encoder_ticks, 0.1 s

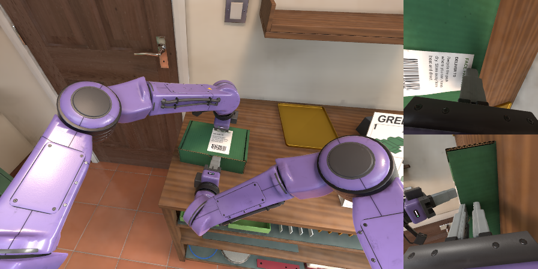R joints 102 -7 49 103 -119 -112 82, 523 52 64, 97 -3 -24, -24 1 -97, 13. L joints 109 9 55 66 -59 -65 -18, 667 47 92, 38 -1 -92, 92 -2 38, 0. Torso joints 688. Base. Head 12 46. Camera 128 17 606, 68 14 -72, 21 -98 0
3205,1964,2607,3217,694,777,2983,13,3287,2145,2674,2804,1372,1306,1838,0,688,0,0,2048,2184,2571

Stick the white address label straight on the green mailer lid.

3206,1965,2607,3217,692,782,2980,13,3282,2143,2673,2800,1373,1305,1835,0,688,0,0,2048,2182,2571
